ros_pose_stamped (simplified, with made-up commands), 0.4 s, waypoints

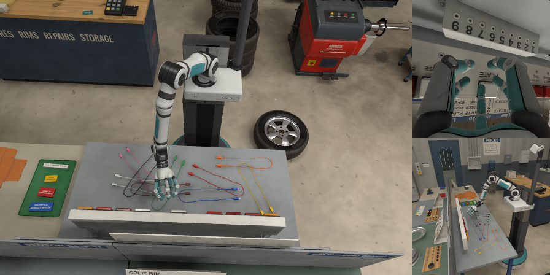R 689 -162 1031, 82 21 -54, 20 78 60, 49, tips 0 -33 147, 31 -10 146, 19 26 147, -19 26 147, -31 -10 146. Base. Camera 1206 4 2393, -55 1 -84, -3 100 4
pose: {position: {x: 0.6894, y: -0.1617, z: 1.0310}, orientation: {x: 0.235, y: 0.844, z: 0.239, w: 0.418}}
gripper: {position: 0.0494}
thumb: {thumb_x: 0.0000, thumb_y: -0.0331, thumb_z: 0.1468}
index: {index_x: 0.0307, index_y: -0.0098, index_z: 0.1462}
middle: {middle_x: 0.0194, middle_y: 0.0263, middle_z: 0.1467}
ring: {ring_x: -0.0189, ring_y: 0.0262, ring_z: 0.1467}
little: {little_x: -0.0313, little_y: -0.0100, little_z: 0.1462}
base: {forward: 0.0000, left: 0.0000, turn_left: 0.000}

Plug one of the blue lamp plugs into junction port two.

pose: {position: {x: 0.6853, y: -0.0111, z: 1.0193}, orientation: {x: 0.234, y: 0.828, z: 0.428, w: 0.277}}
gripper: {position: 0.0498}
index: {index_x: 0.0311, index_y: -0.0100, index_z: 0.1463}
middle: {middle_x: 0.0198, middle_y: 0.0266, middle_z: 0.1463}
ring: {ring_x: -0.0196, ring_y: 0.0272, ring_z: 0.1463}
little: {little_x: -0.0316, little_y: -0.0100, little_z: 0.1464}
base: {forward: -0.0001, left: 0.0000, turn_left: 0.000}
